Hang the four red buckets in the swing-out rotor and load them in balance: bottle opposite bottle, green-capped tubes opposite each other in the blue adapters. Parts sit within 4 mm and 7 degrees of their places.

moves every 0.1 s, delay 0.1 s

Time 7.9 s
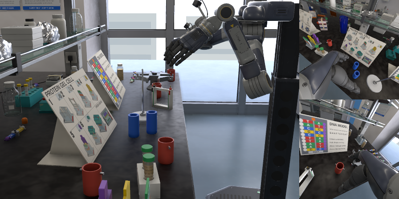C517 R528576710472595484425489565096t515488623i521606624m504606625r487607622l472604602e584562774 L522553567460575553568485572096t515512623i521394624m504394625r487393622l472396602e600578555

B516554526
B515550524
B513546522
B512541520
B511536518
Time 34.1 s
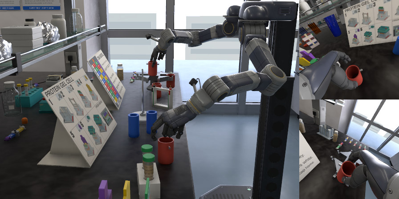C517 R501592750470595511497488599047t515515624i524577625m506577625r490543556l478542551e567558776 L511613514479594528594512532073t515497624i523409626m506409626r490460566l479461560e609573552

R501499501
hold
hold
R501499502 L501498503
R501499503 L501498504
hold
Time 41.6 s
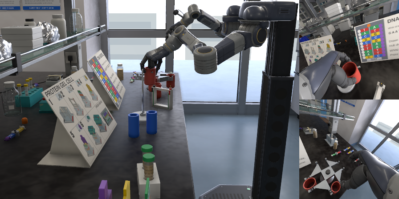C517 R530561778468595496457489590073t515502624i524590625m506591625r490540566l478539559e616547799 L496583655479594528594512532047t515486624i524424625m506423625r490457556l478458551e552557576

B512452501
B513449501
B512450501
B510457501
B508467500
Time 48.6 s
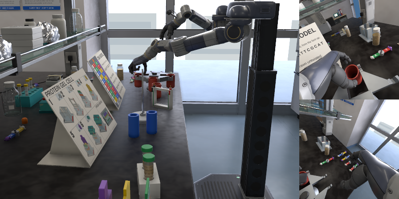C517 R522562812468595495455490589073t515502624i524590625m506591625r490540566l478539559e608548834 L478610779494595532599509491064t515493625i523413626m506414626r490459565l478461559e538558687

R499506484500498500500 L496453484500490500500t500492500i500503500m500504500e491477492
R499507482500498500500 L494455475500489499500t500502500i500500499m500498501
R498508479500498500500 L490461464500489499500m500498500
R497509477500497500500e484500498 L488469456500489500500
R496509476500497500500e484499499 L486479451500489500500
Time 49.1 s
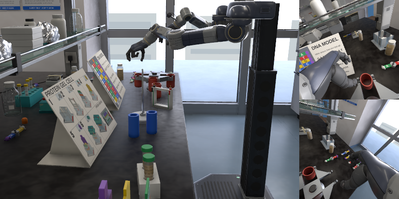C517 R520566803468595493452490587073t515502624i524590625m506591625r490540566l478539559e602549834 L473587766489595531599509510061t515491625i523415625m506414626r490460566l478461559e532549680

R497509476500497500500e483499498 L484486449500490499500
R498509476500497500500e483494498 L484492448500491499500
R497509477500498500500e483487499 L484496448500491500500
R497509476500498500500e479491497 L484499448500491500500
R497509476500497500500e478498495 L484499447500492499500
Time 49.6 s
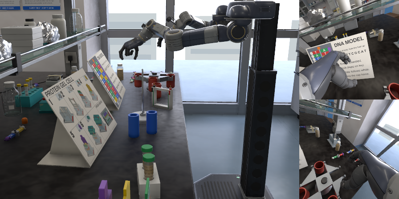C517 R518572790469595492448490585073t515502624i524590625m506591625r490540566l478539559e593546833 L464581738483594528596509528062t515492625i523414625m506414625r490460566l478461559e528547661

R497510476499497499500e477502493 L484499447500492499500
R497509476500497499500e476501493 L485499448499492500500
R498509477500497500500e478494493 L486500448499492500500
R498509477e478488493 L486500447500491500500e505501471
R497509476500498500500e476493491 L488499446500491500500e507500470
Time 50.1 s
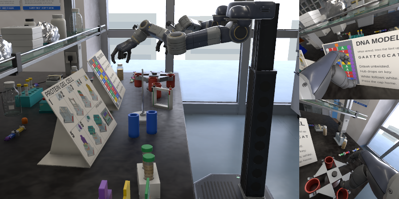C517 R516578777470595490444491582073t515502624i524590625m506591625r490540566l478539559e581544830 L455582709480595525590508543062t515492625i523414625m506414625r490460566l478461559e529549642

R497509476500497500500e476500489 L491499446500492500500e508501472
R497510476500497500500e477504488 L494500446500492500500e509502472
R497510476500497500500e477504488 L497500446500491500500
R497509477500497500500 L500499446500491500500
R497509477500498500500 L503499445500491500500
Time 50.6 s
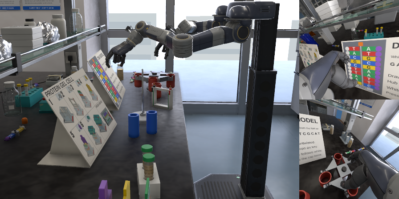C517 R513584764471595488439491579073t515502624i524590625m506591625r490540566l478539559e568543824 L450582679476595522581508558062t515492625i523414625m506414625r490460566l478461559e534550626

R498510477499498500500 L506499445500491499500e516502473
R498510477499497500500 L509499446500491499500e518502473
R497510477500497499500 L512499447500491500500e520503473
R497510477500497500500 L514500448500491500500e521503474
R497510478500497500500 L516500449500491500500e523503475
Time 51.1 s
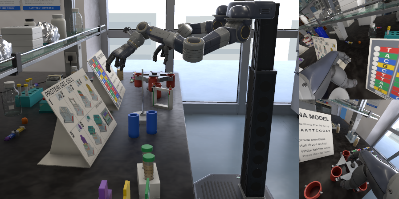C517 R511589751472595486435492576073t515502624i524590625m506591625r490540566l478539559e556547815 L454581649473595518570507571062t515492625i523414625m506414625r490460566l478461559e544552610

R497511478500497500500 L518500449500492500500e524504477
R497512479500497500500 L519499449500492500500e526505478
R498512479500497500500 L520499450500492500500e525502480
R498512479499497500500 L520499450500491499500
R497513480499497500500 L519500450500491499500
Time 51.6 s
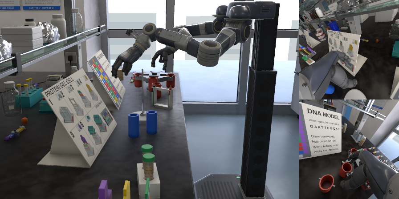C517 R509596739473595485431492572073t515502624i524590625m506591625r490540566l478539559e548550805 L464582620470595513558507581062t515492625i523414625m506414625r490460566l478461559e559554596

R497514481500497500500 L519502450500491500500e524504487
R498514481500497500500 L519504450500491500500e524503488
R498515482 L519509451500490500500e524505490
R498515485500498500500 L519516453499489500500e522508493
R499515488500497500500 L517524458499489500500
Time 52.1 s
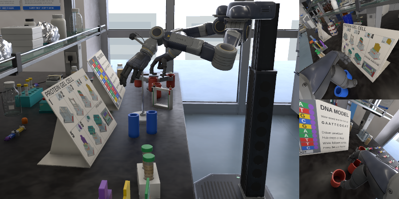C517 R507604728474595484428492569073t515502624i524590625m506591625r490540566l478539559e543555796 L474585592469595508542506590062t515492625i523414625m506414625r490460566l478461559e574557589

R499514491499497500500 L514531464500488500500
R500513494499498500500e499503496 L511538474500489500500
R501511497 L507539484500491500500
R500508499500499500500 L504531492500493500500e499512505
R501506501 L502521498499495500500
